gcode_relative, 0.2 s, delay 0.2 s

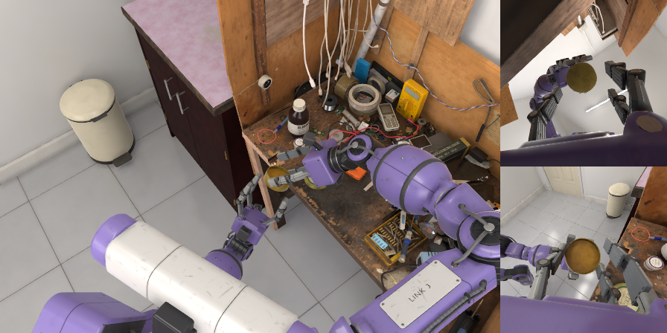R 639 -78 115, 9 77 -63, 89 -34 -30, 67. L 617 -42 37, 31 -34 89, 39 90 20, 88. Camera 14 -158 1107, 53 14 -83, 16 -98 -6

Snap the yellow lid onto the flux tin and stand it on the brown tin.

T1 G91 G1 X0.1 Y0.2 Z0.0 A0.0 B0.0 C0.0 S44.5
T2 G91 G1 X0.2 Y0.1 Z0.6
